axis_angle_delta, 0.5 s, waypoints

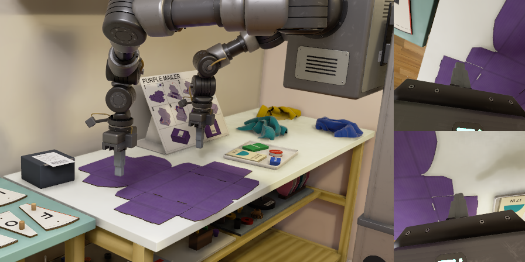R 603 -200 872, 0 0 -100, 21 -98 0, 0. L 565 242 893, 0 0 -100, 23 -97 0, 0. Camera -382 1250 1390, 55 -80 -26, -81 -58 6

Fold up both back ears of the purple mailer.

right position: 0.0 0.0 -0.5; rotation: -0.94 0.27 0.23 0.1; gripper: 0.0
left position: 0.8 -0.9 -2.5; rotation: 0.00 0.01 -1.00 17.5
